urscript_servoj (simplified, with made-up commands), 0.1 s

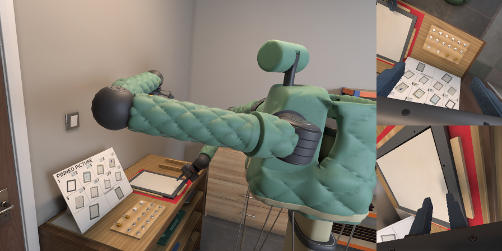R joints 51 74 -99 134 3 -67 13, 521 -369 77, 62 -13 -77, -75 20 -63, 24. L joints 99 21 -85 110 -79 95 -91, 633 -98 511, 0 0 -100, 0 100 0, 110. Torso joints 858. Base. Camera 317 983 794, 13 -96 -25, -99 -15 6
right: servoj([0.8854, 1.2886, -1.7340, 2.3385, 0.0550, -1.1732, 0.2208])
right: rq_move(199)
left: servoj([1.7333, 0.3706, -1.4829, 1.9161, -1.3842, 1.6554, -1.5810])
left: rq_move(0)
set_torso([0.858])
set_base([0.000, 0.000, 0.0000])

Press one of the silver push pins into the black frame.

right: servoj([0.9053, 1.2090, -1.6774, 2.3449, 0.2299, -1.3169, 0.3737])
left: servoj([1.7334, 0.3715, -1.4823, 1.9145, -1.3833, 1.6560, -1.5831])
set_torso([0.857])
set_base([0.000, 0.000, -0.0003])
